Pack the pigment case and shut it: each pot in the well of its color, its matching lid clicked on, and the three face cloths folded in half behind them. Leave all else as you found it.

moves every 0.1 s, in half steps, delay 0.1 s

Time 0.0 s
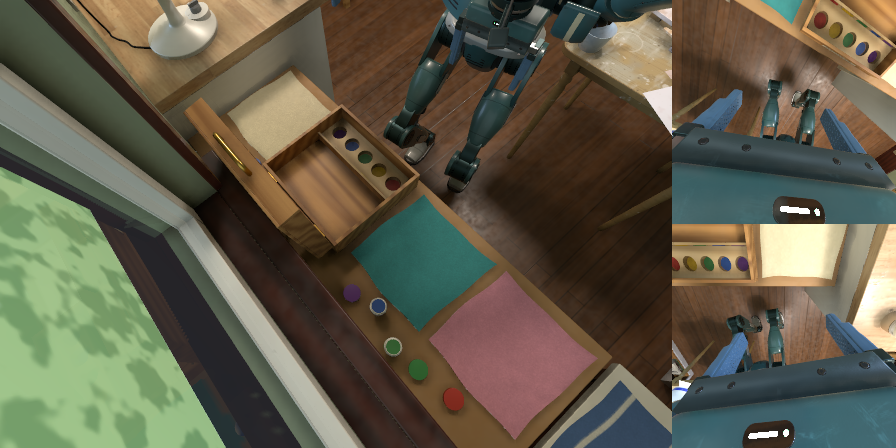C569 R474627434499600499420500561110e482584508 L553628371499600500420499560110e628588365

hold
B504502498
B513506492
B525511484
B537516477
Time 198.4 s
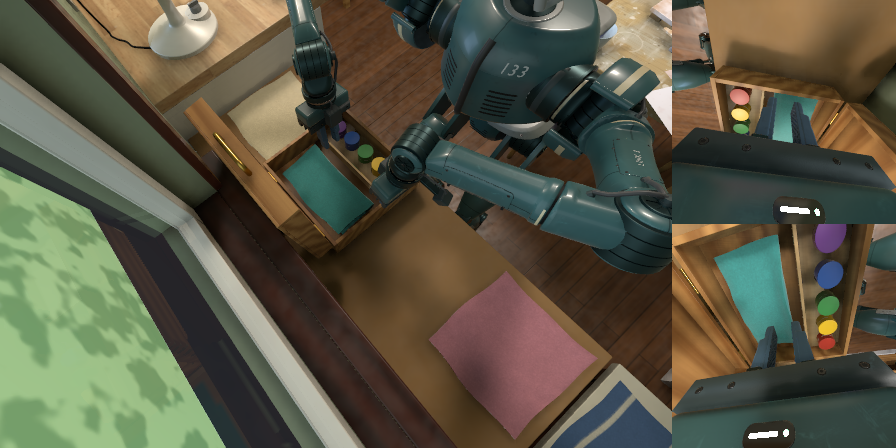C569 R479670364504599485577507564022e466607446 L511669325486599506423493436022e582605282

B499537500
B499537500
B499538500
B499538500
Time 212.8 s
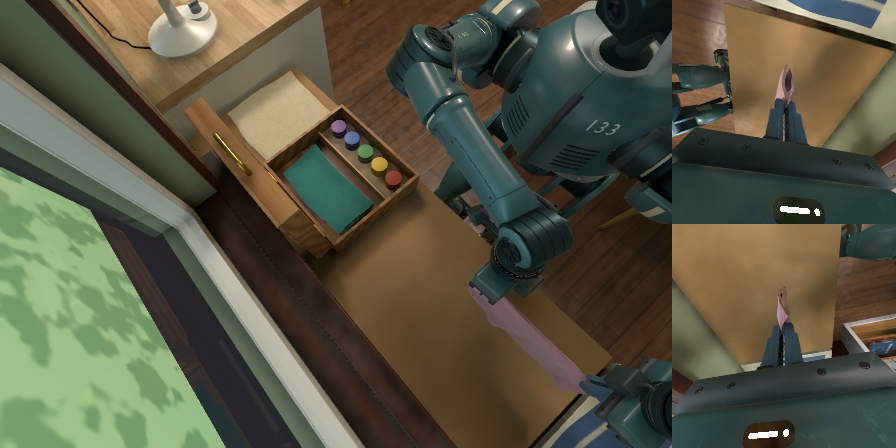C569 R552656276509599489577500564004e520601352 L582656237491599511423500437005e659619244

B500470500
B500468500
B500466500
B500465500
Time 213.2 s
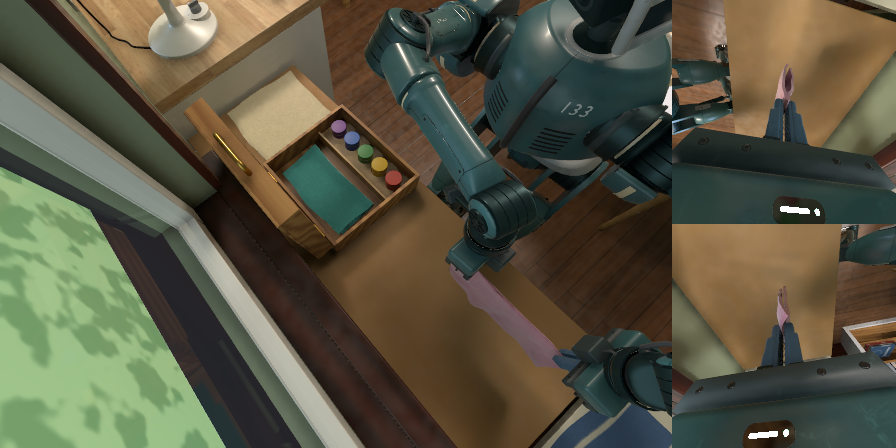C569 R544656286509599489577500564004e511601362 L574656247491599511423500437005e651619254

B500464500
B500462499
B500461499
B500461500
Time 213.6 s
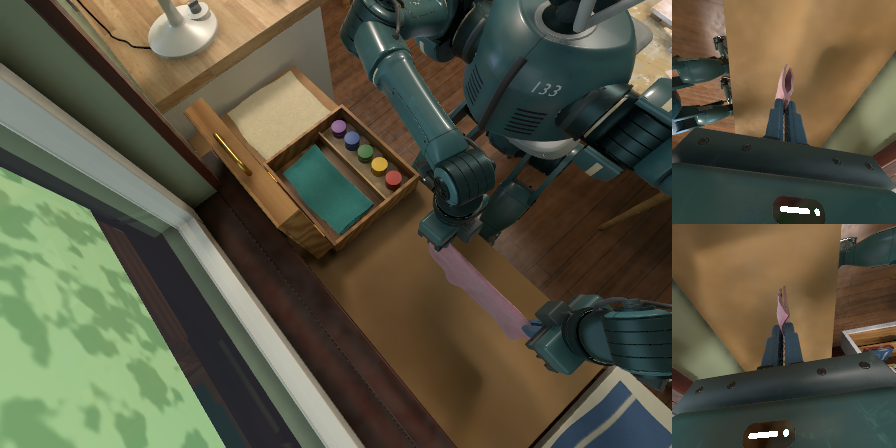C569 R533656299509599489577500564004e501601374 L563656259491599511423500437005e641619266

B500461500
B500461500
B500461500
B500462500
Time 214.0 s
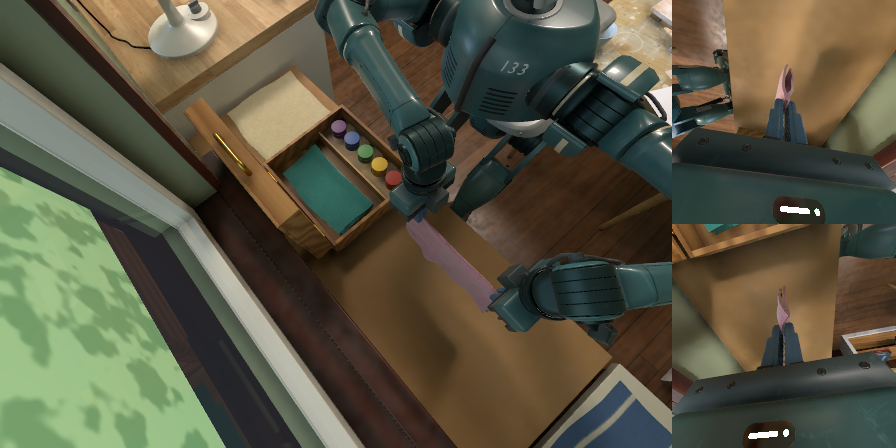C569 R522656312509599489577500564004e490601388 L552656272491599511423500437005e630619279

B500463500
B500464500
B500465500
B500467500
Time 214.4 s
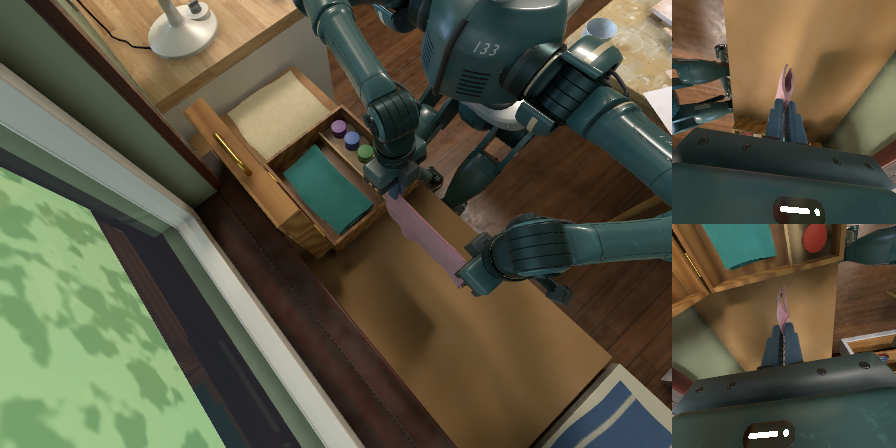C569 R512656325509599489577500564004e480601400 L542656285491599511423500437005e620619292

B500469500
B500471500
B500473500
B500476500
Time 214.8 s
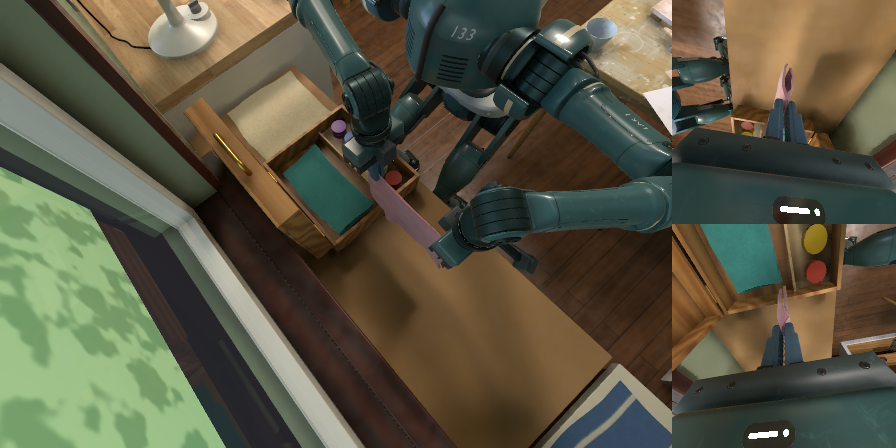C569 R503656335509599489577500564004e471601411 L533656296491599511423500437005e611619303

B500479500
B500481500
B500484500
B500487500
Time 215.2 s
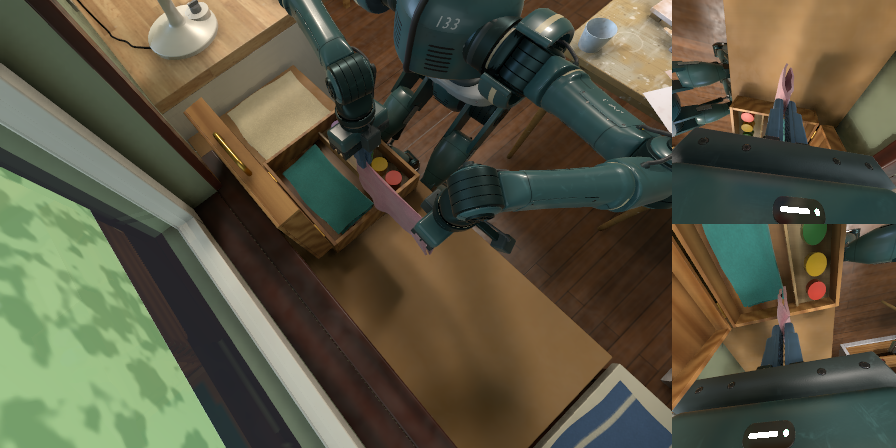C569 R497656343509599489577500564004e465601418 L527656303491599511423500437005e605619310

B500491500
B500494500
hold
hold
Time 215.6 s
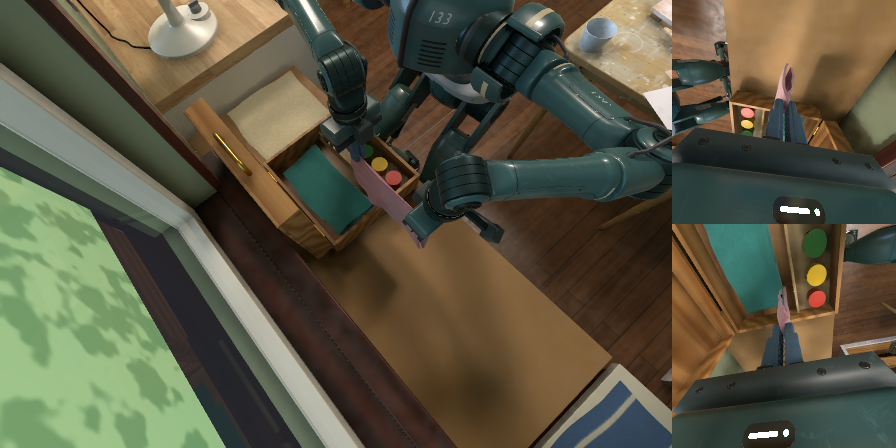C569 R494656346509599489577500564004e462601422 L524656306491599511423500437005e602619313

hold
R491500504498500501500 L491500504498500501500
R478500511497500502500 L478500511497500502500
R466500515498500504500 L469500516497500502500
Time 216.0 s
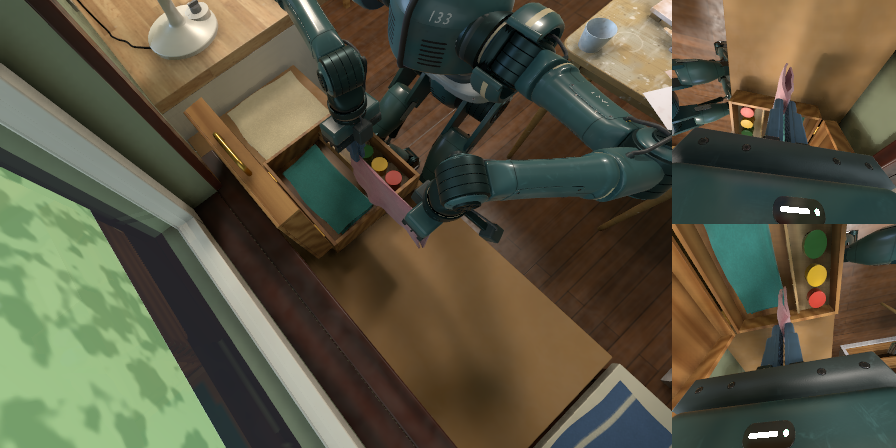C569 R494656347508599489577501564004e462600422 L524656307490599510423499437005e601619313

R460502517496500505500 L463502518496500505500
R453502521495500506500 L454502522495500506500
R445502524495500506500 L448502527493500508500
R438502527495500506500 L440502530493500508500
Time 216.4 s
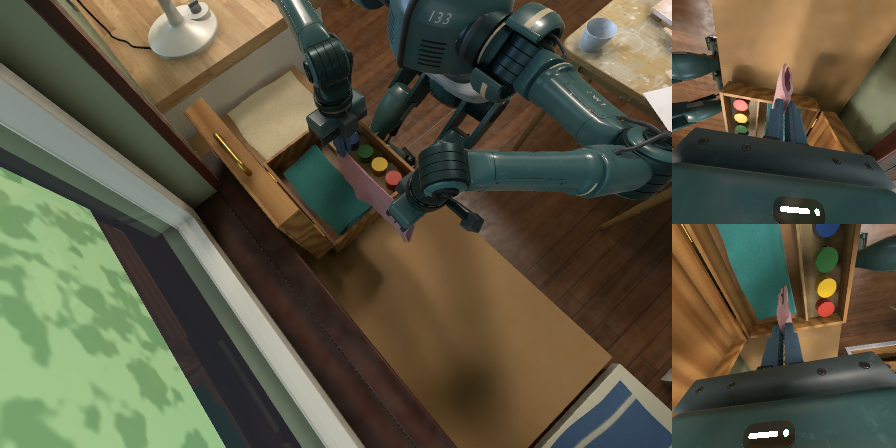C569 R485656350505599486577505563004e456600428 L515656311487599508423495437005e596617313

R433502531493500508500 L436502531494500509500
R431500532493500510500 L434502532493500510500e456478501
R431500532493500510500 L435500534493500510500e455476504
R433502531494500509500 L434500532493500510500e452480503
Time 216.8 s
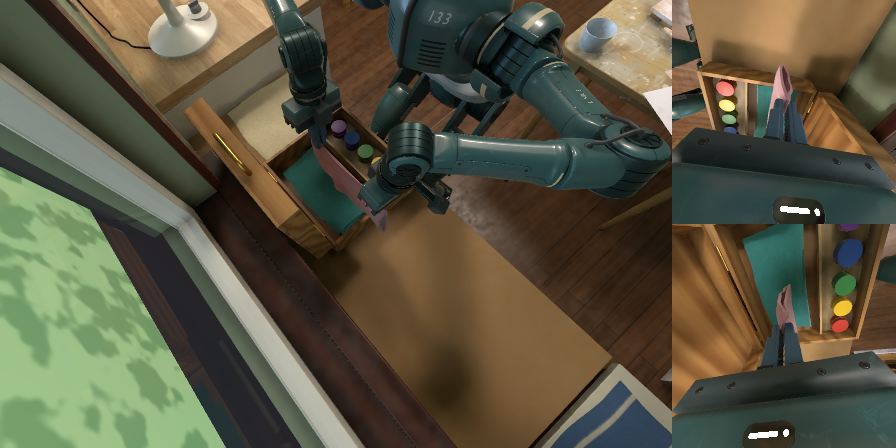C569 R471657357499598481577513563004e449599438 L502657318482598503423487437005e587613312

R431504528494500509500 L433502531493500510500e448484504
R430508523493500510500 L432508526491500512500
R429512516491500512500 L432514516490500513500
R439524499488500511500 L440524500490500513500
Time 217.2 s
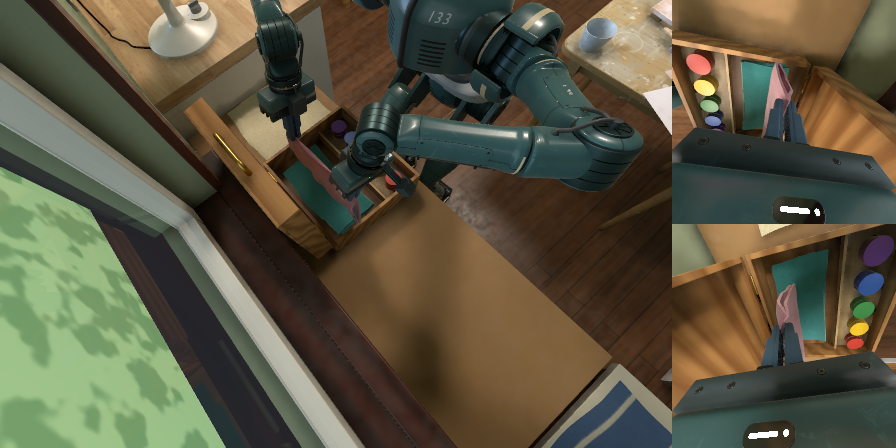C569 R456658363492597476575522562004e443600449 L487658325475597497425478438005e576609313

R451534485490500513500e491512504 L452534483490500513500
R467540480491500512500e495510494 L466538478493500510500
R478538481493500508500e496514491 L478540481495500506500
R487540490e496516491 L489542488495500504500
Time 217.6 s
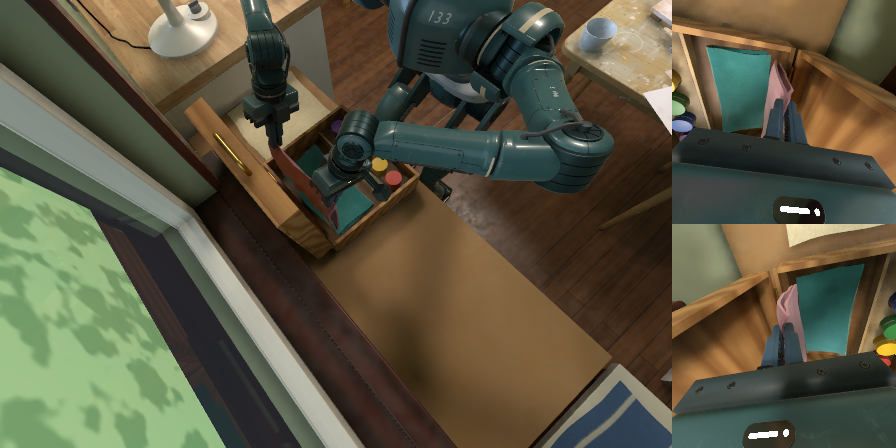C569 R445664361484594469573532560004e441603451 L476664323467594491427468440005e569611313

R494540495 L495540494
R498534497 L498534497
R499528498 L499526498
R500516500 L500516500
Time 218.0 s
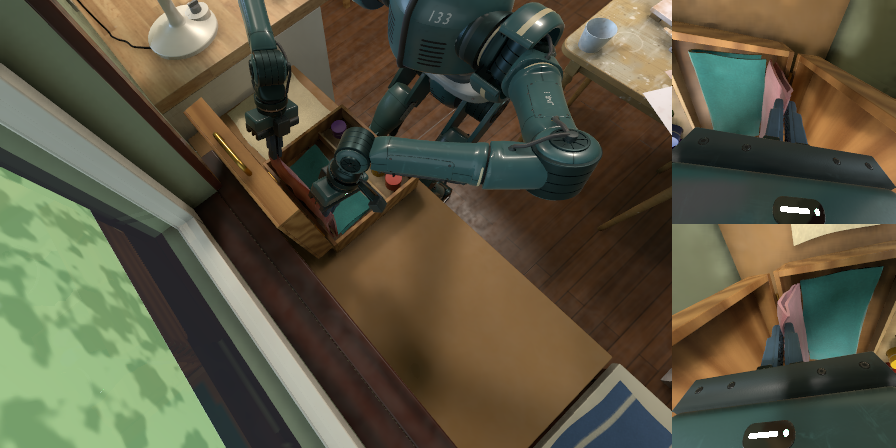C569 R443672359482593468573534560004e440606449 L474673321465593489427466440005e567614312

hold
hold
hold
hold
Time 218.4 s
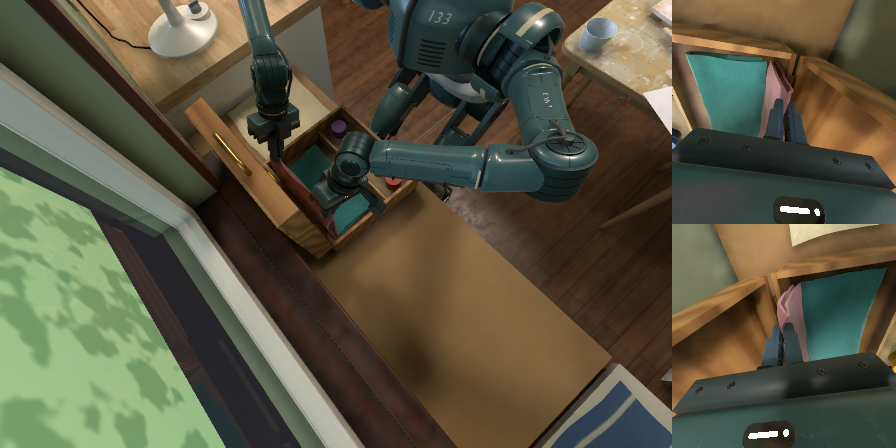C569 R443675359483593468573534560004e439607449 L474675321465593489427466440005e567615312

hold
hold
hold
hold
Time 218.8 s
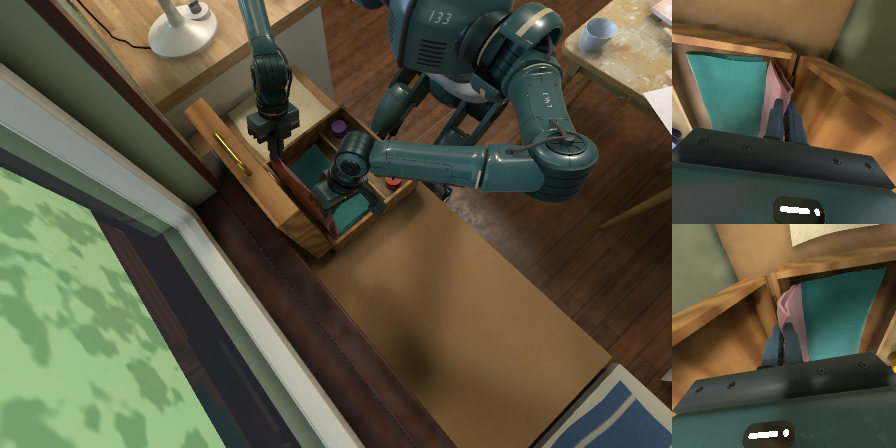C569 R443675359483593468573534560004e439607449 L474675321465593489427466440005e567615312

hold
hold
R509508508 L509506508
R518516517 L519514515
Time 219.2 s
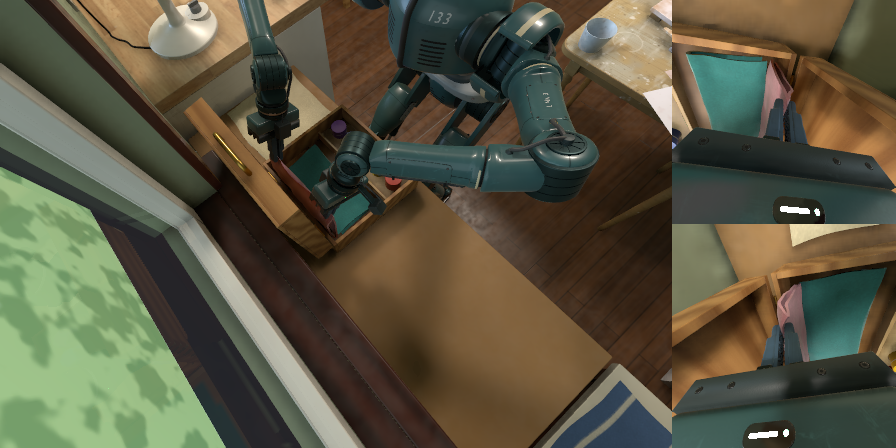C569 R443675360483593468573534560004e439607449 L475675322465593489427466440005e567615312

R522518519 L522518519
R522518519 L522520519
R522522519 L522522519e516500498
R523524520 L523522520501500502500e514500499
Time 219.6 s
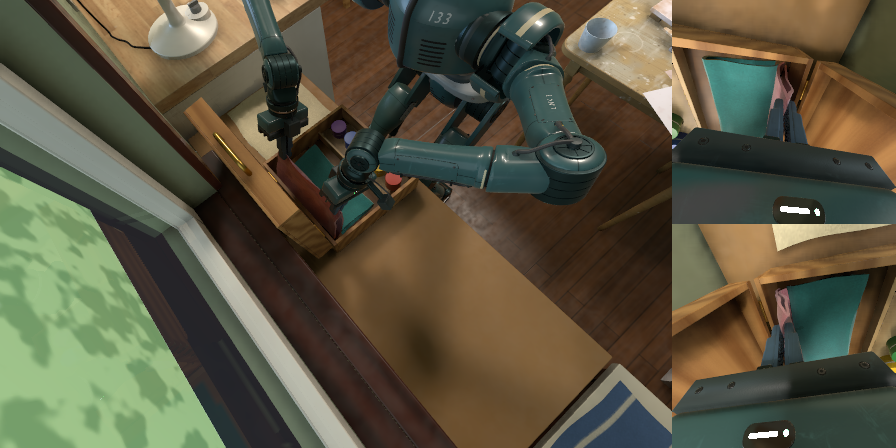C569 R448679364482593468573534560004e439607450 L479679326465593489428466440005e570616311

R523524520 L523524520
R522524519 L523524517
R522526519 L523526517
R522526519 L522526519502500499500
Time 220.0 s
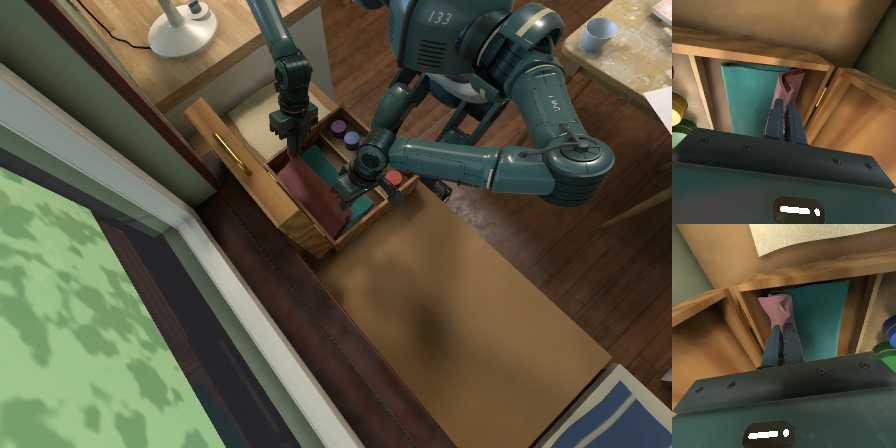C569 R453684368482593468573534560004e438608451 L484684329465593489428466440005e573617311

R522526519502498499500e500500497 L522526519
R522526519 L522526519
R522526519502500499500 L522526519500500497500
R520526517 L520526517
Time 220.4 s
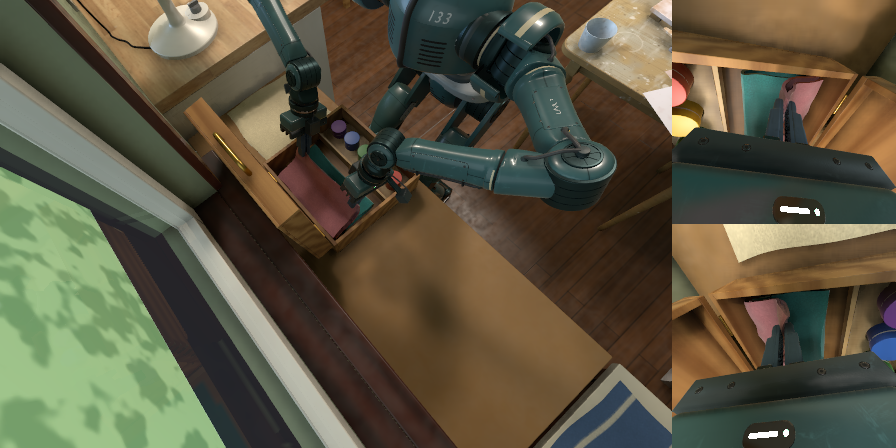C569 R458690372483593469572533560004e438608451 L489690334465593490428467440005e575619310

R519524515 L518524517
R519522515500500497500 L516522515502500499500
R516522515 L517520512
R515522514 L518520514
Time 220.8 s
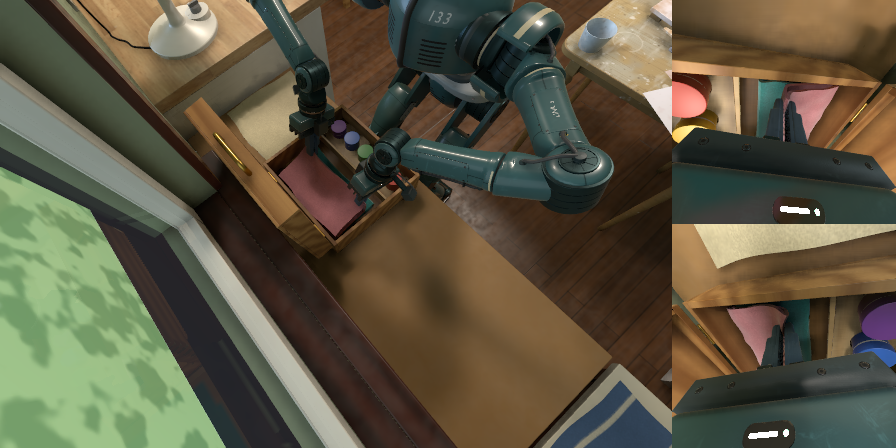C569 R462695375485594469573532560004e438610450 L493695337467594491427468439005e575621309

R514520512502500499500 L515520514502500499500
R514516512 L512518513
R508510507 L508510507
hold
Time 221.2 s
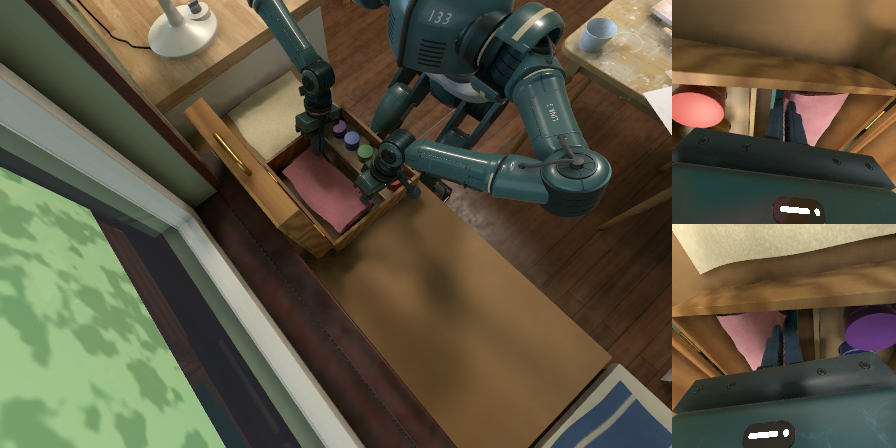C569 R465699378485594470573531560004e437612449 L496699340468594491427469439005e576623309

hold
hold
R500500500500500500518 L500500500500500500517
hold
hold
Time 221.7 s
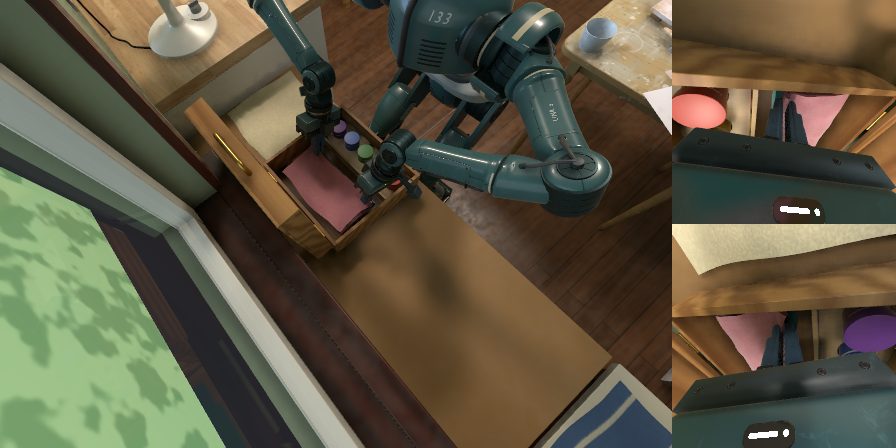C569 R465699378485594470573531560008e437612449 L496699340467594491427469439010e576623309

hold
hold
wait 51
R501490502 L501490502
R502480503 L501480502
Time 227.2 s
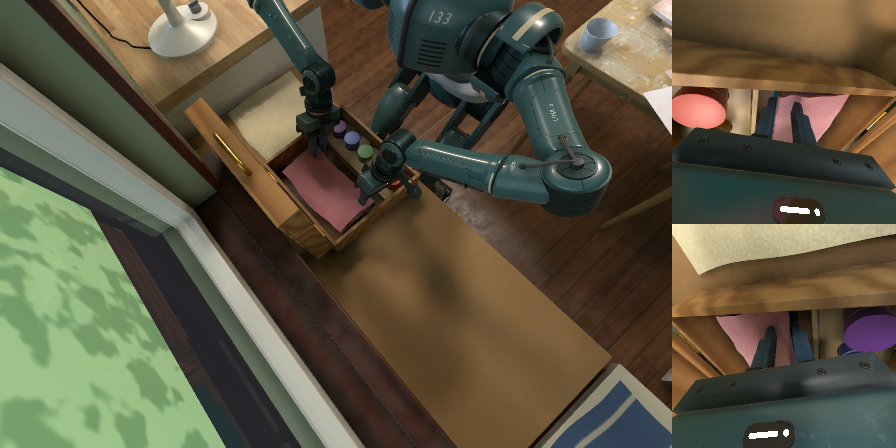C569 R465699378485594470573531560022e437612449 L496699340467594491427469439022e576623309

R502474503e506480508 L502474503e508482504
R502472503502500499500 L504474502
R503468500505500496500 L503468500504500495500
R503462500507500492500 L500462500508500491500
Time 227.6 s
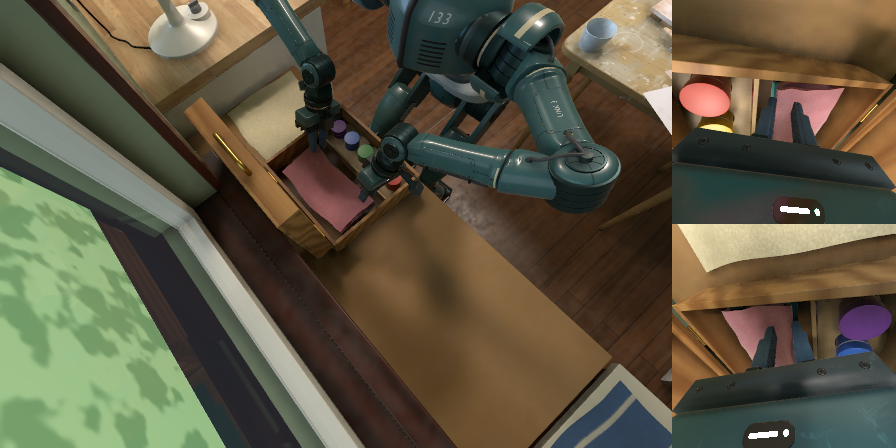C569 R465694378485594470573531561022e438609451 L497694340467594491427469439022e578620310

R500454500510500487500 L500456500510500487500
R500448500512500486500 L500448500512500486500
R500446500512500486500 L500446500511500484500
R500446500512500486500 L500446500511500484500
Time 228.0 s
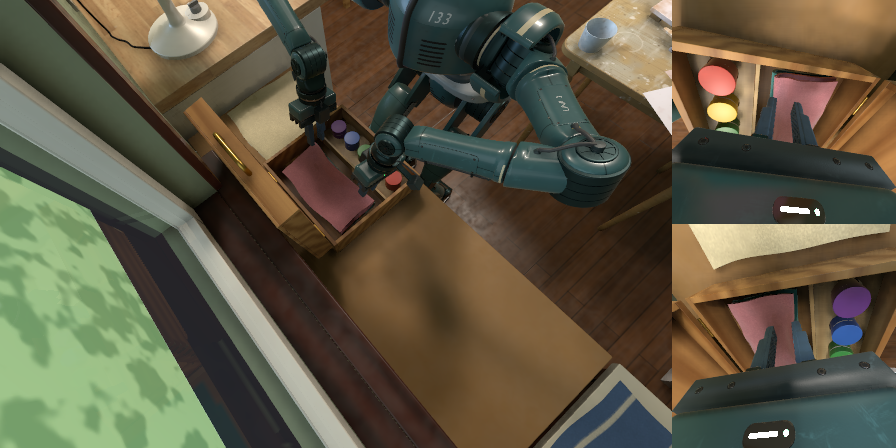C569 R466684378493597476576520562022e438606454 L497685340476597498425480437022e578617311

R500452500510500487500 L500454500510500487500
R500464500510500490500 L502464499508500491500
R500480500 L500480500505500494500
hold
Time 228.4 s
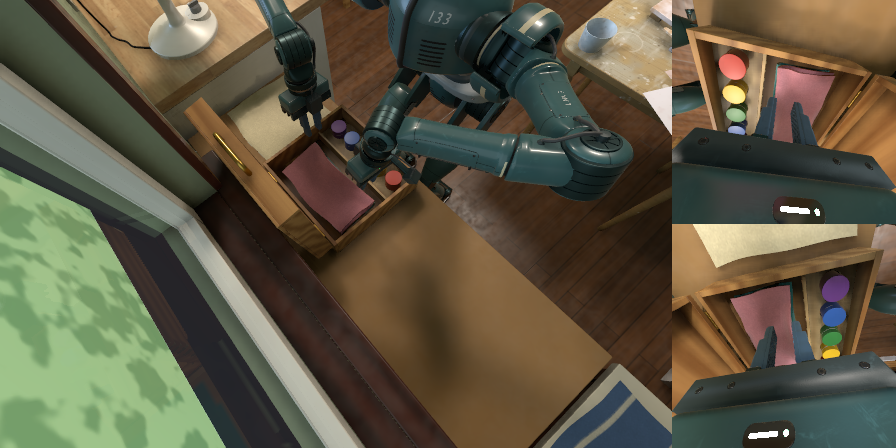C569 R466674379503599484577508564022e438605456 L497674340485599506423492436022e577613312

L500500500500500500500
hold
R498500501500500500528 L498500504500500500529e497492502
R485502519502500499500 L483502520e476486505
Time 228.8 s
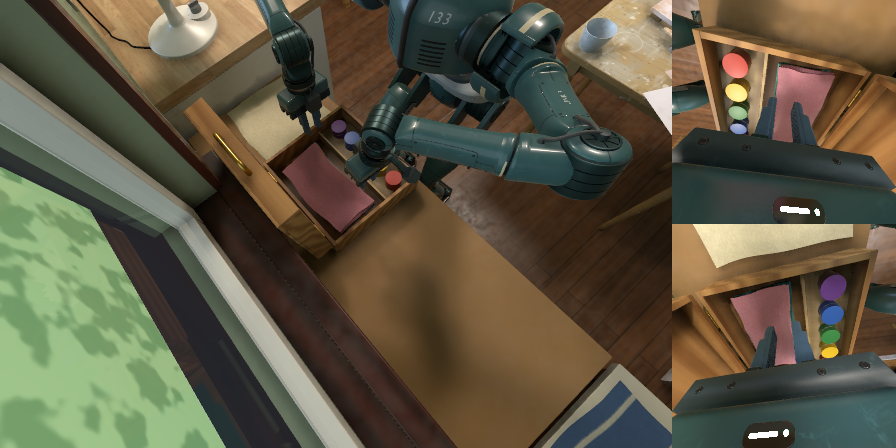C569 R466673379503599485577507564022e438605456 L497673340486599506423493436022e576613312

R467504540503500500500 L466502538503500500500e456486508
R452504556504500502500e488502557 L453502553
R446502564506500501500e490504566 L446502561503500500500
R445502570506500501500 L444504568504500499500
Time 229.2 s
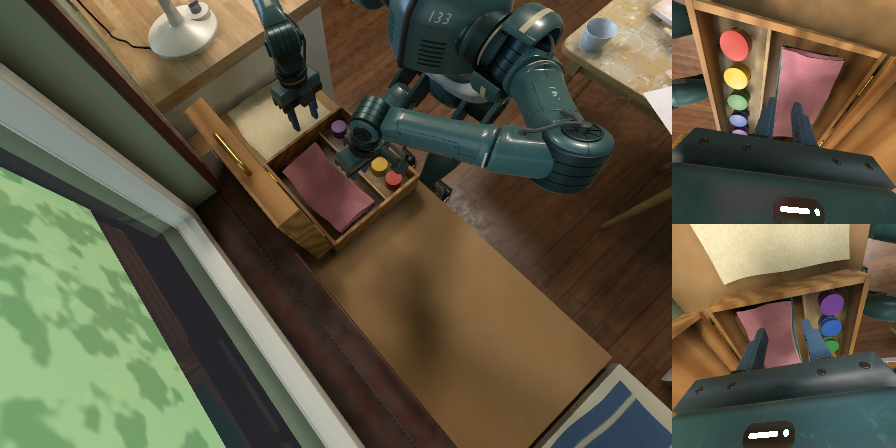C569 R460674386503599487577507564050e436605463 L491674348486599508423494436026e568610314

R445504570506500501500 L442504569
R442502569507500502500 L441502568503500500500
R442502569507502502500 L442502569504500502500
R444502568507502502500 L442504569506500501500
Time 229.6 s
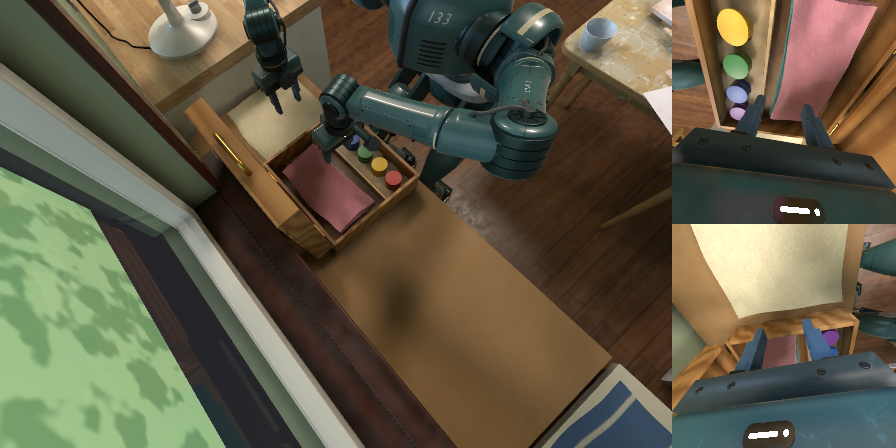C569 R447674401502600491577504564050e435609479 L478675363487599510423496436051e550608319

R445504570508500501500e504514562 L442504569e429498542
R442504569e508514560 L441504568503500500500e431498548
R442504569506500501500 L441504568504500502500e435504550
R444510568507500502500 L442510566506500501500
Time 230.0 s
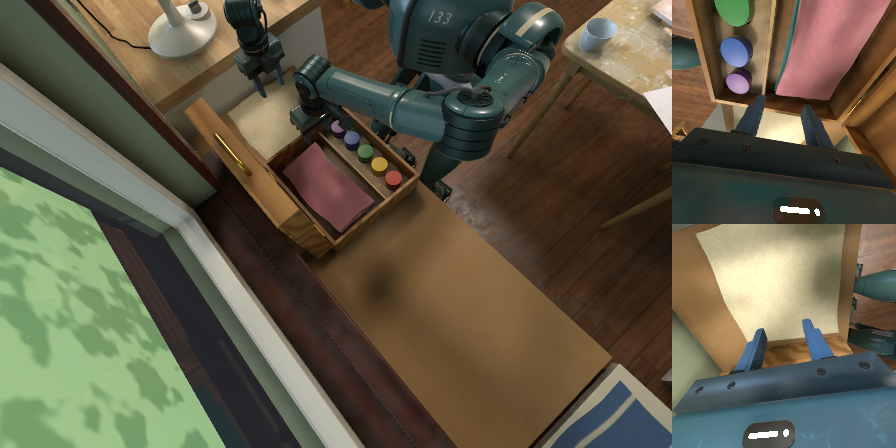C569 R435675416501600495577502564050e435613493 L466675378487598513423498436051e534608329

R447520565507500502500 L446520564
R455542554506500501500 L454542555503500500500
R467564540 L464562542
R480574523 L477572525
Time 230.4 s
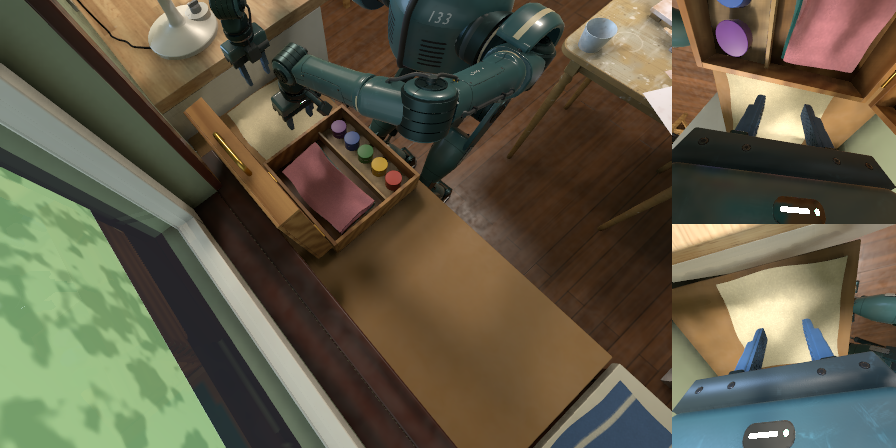C569 R424680430500600499577500564050e437619504 L454680392487598516423500436051e521613339

R490572513 L486572515
R495560506 L493562510
R498544504 L495546506
R500524503 L497524502
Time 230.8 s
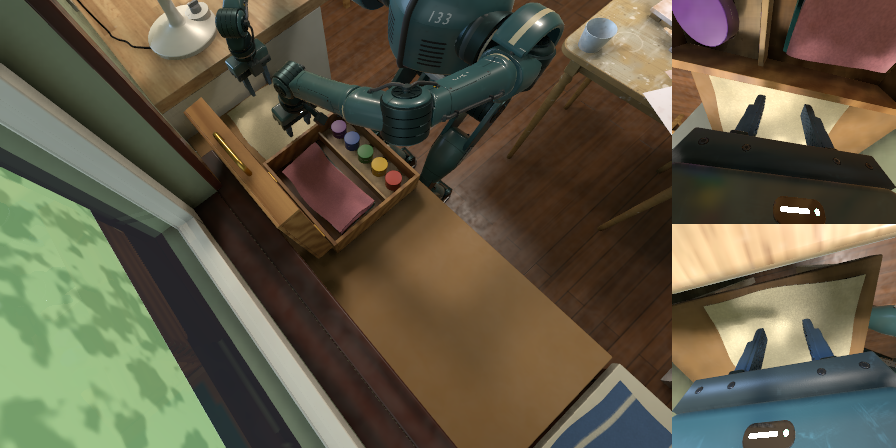C569 R421695434500600500577500564050e437625505 L451695397487598516423500436051e516621343

hold
hold
hold
R498510501 L498510501
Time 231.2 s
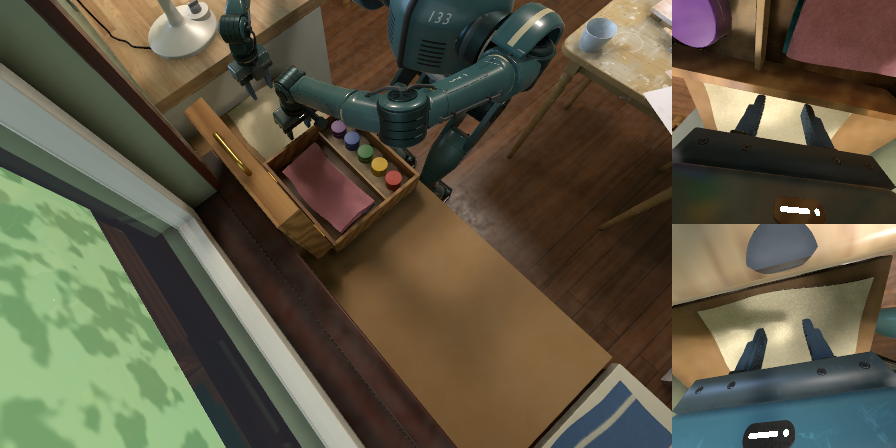C569 R421698434500600500577500564050e436626505 L450699397487598516423500436051e515623344

R495522504 L498520504
R495526504 L498524504
R495522504 L497520502
R497518502 L498516501
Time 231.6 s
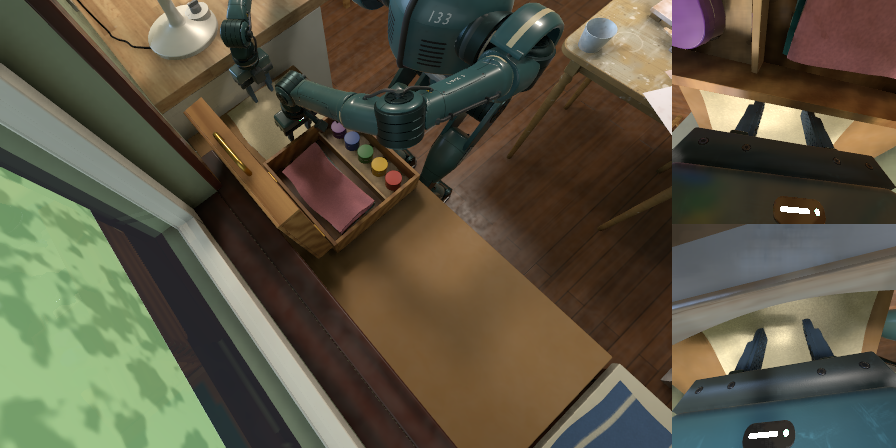C569 R420703435500600500577500564050e436627505 L450702398487598516423500436051e514625344

R500514503 L498514501
R500510500 L500512500
R502510499e498514501 L500510500
R500510500e498518501 L500508500
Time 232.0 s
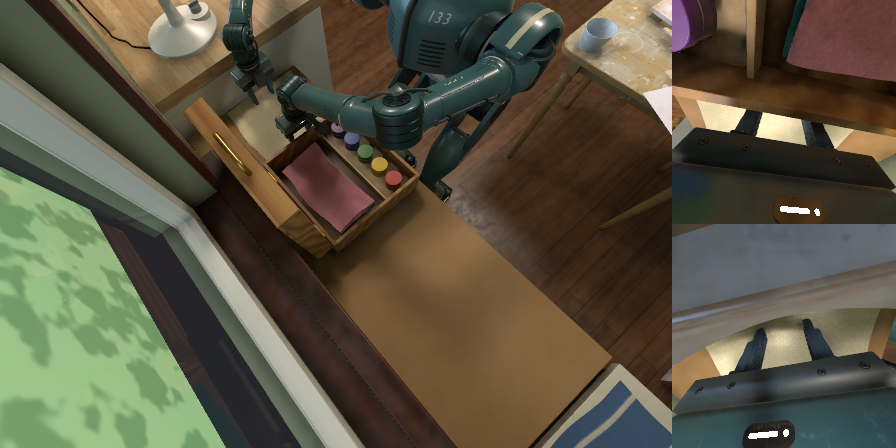C569 R419706435500600500577500564050e436628505 L450705398487598516423500436051e513627345

R500510500e500510503 L500508500500500500497
Re499506498 L500506500500500500509
hold
hold
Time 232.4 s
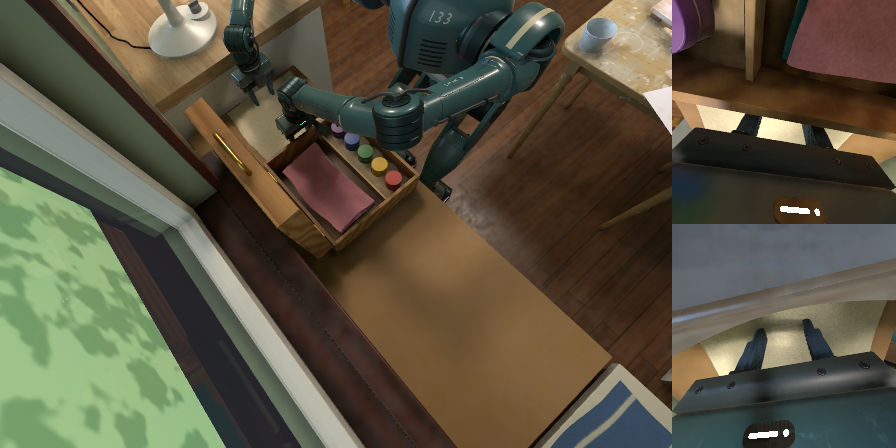C569 R420706435500600500577500564050e436631505 L450706398487598516423500436049e513627345

hold
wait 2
R500506500500500500493 L500504500500500500493
hold
R501504502502500499493 L500504500500500500493
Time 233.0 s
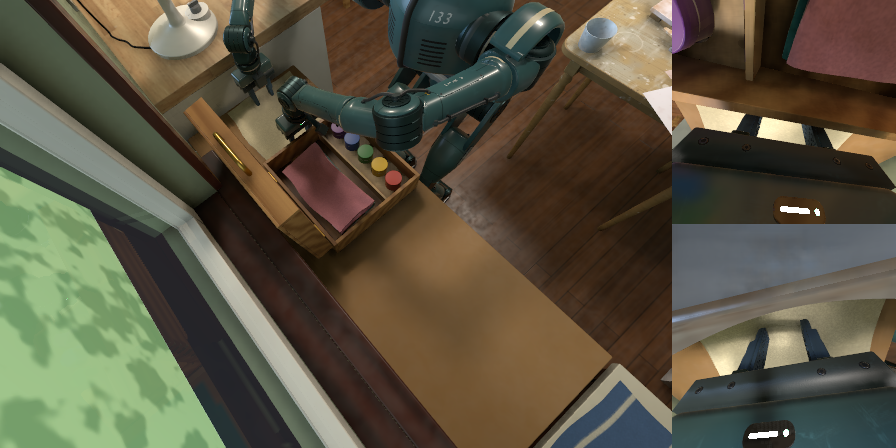C569 R419706435500600500577501564044e436631505 L450706398486598516423500436044e513627345

L500506500500500500493
R501504502500500500493
L499504498500500500493
R498504501500500500493
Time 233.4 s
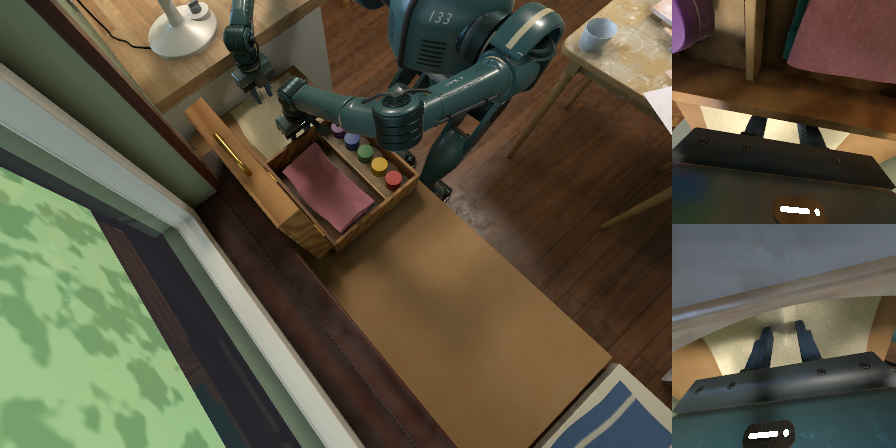C569 R420706435500600500577501563032e436631505 L450706398486598516423500436032e513627345

L500506500500500500493
R500504500502500499493
L502504499499500498493
R501506502500500500493
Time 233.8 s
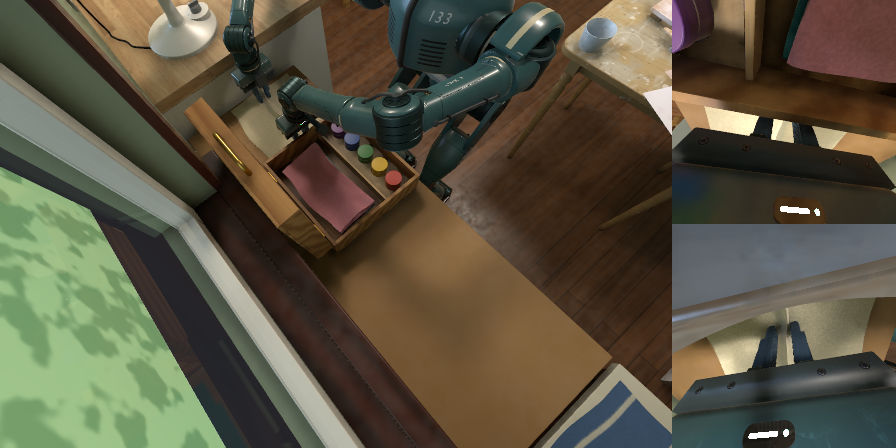C569 R420706435500600500577500563020e436631505 L450706398486598516423500436019e513628345

L499506498500500500493
R500504503502500499495
L502504499500500500496
R498504501500500500497
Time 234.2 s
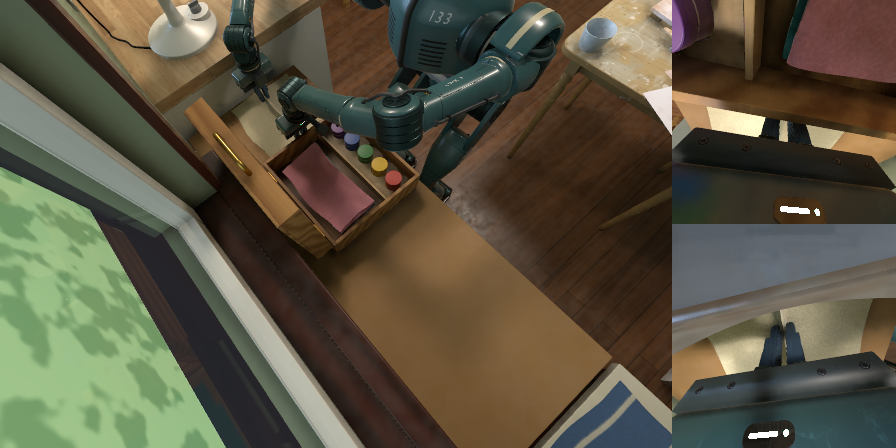C569 R420706435500600500577500563008e436631505 L450706398486598516423500436007e513628345

L500506500499500498497
hold
hold
R498504501502500499497
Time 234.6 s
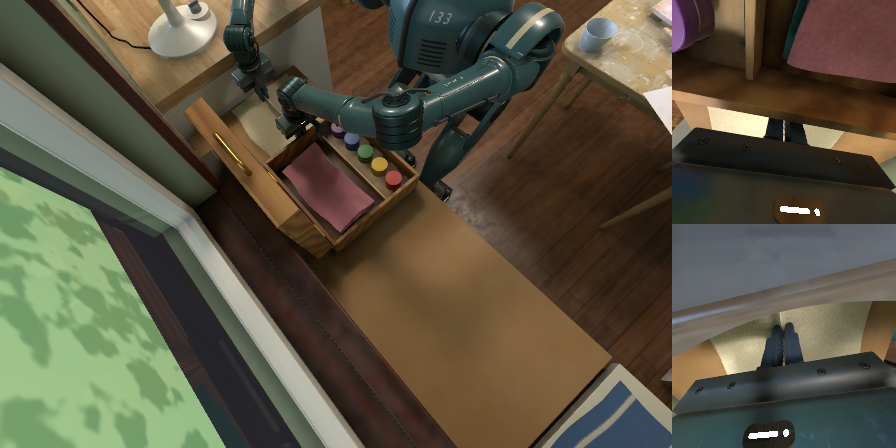C569 R420706435500600499577501563005e436631506 L450706398487598516423500436004e513627345

hold
L500504500500500500504
R498504501501498502504
hold
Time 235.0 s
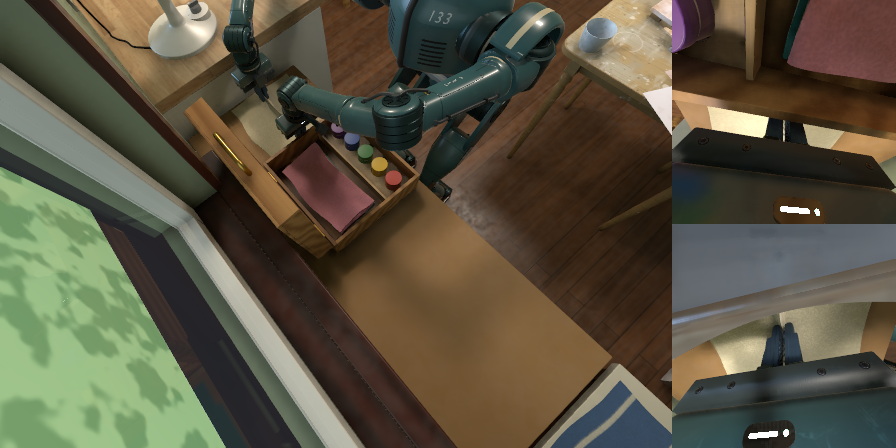C569 R420706435500600500577500563005e436631505 L450706398487598516423500436005e513627345

hold
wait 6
R498490501 L500490500
R498474501 L500476500
R500458500 L499458498
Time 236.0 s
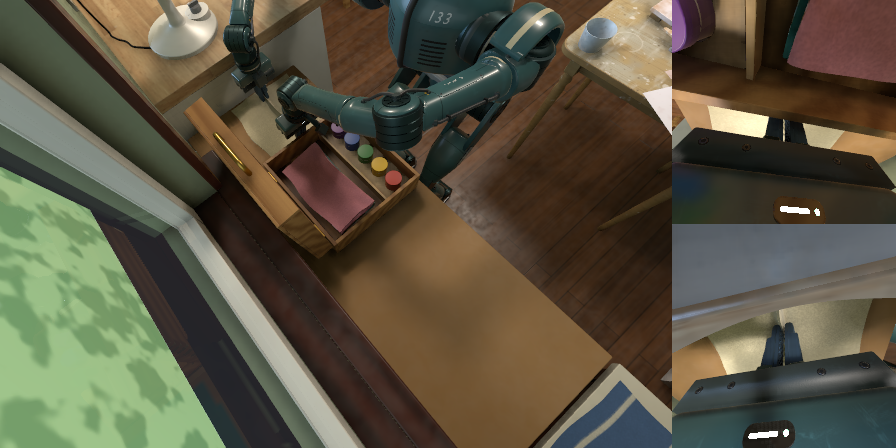C569 R420706435500600500577500564005e436631506 L450705398487598516423500436005e513627345

R500448500 L500448497e509466498
R500444500 L502444499
R500444500 L500444500
R499440498 L499440498
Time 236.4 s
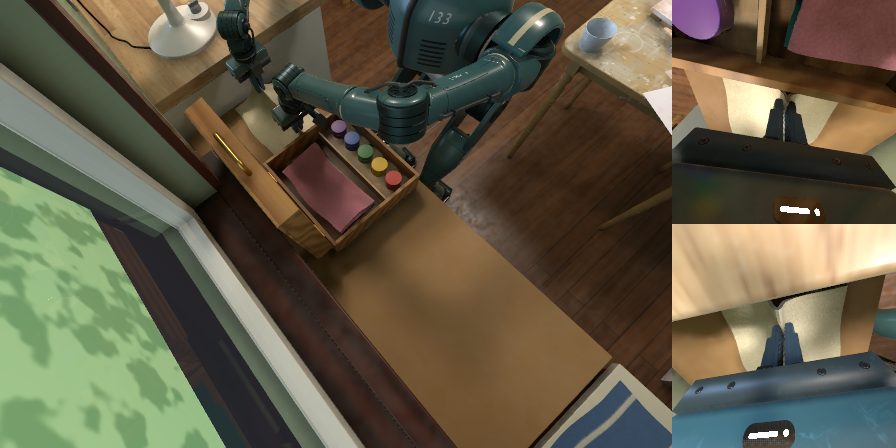C569 R420695435500600500577500564005e437628507 L450695398486598516423500436005e515621345

R499436498 L499436498
R498434501 L500432500
R498432501e504476499 L500434500
R500434500 L499434498
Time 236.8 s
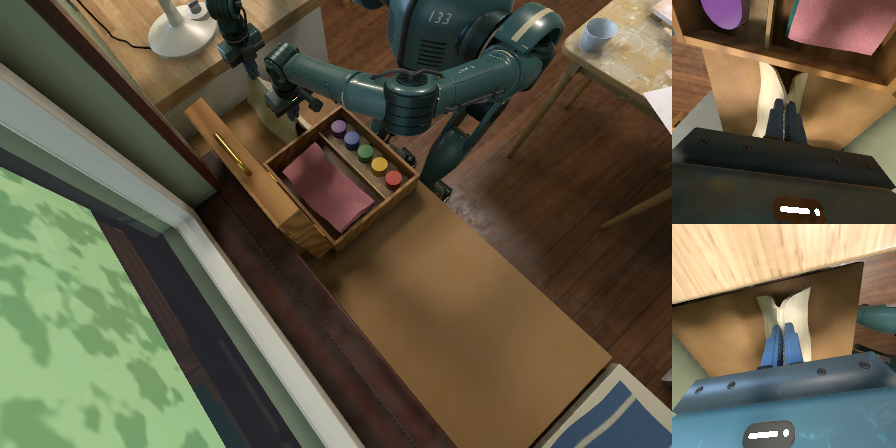C569 R420681435500600500577500564005e438625508 L450681398487598516423500436005e517615345

R500434500 L499434498
R500434500 L500434500
R499436498500502500500 L500436500
R499446498 L500444500
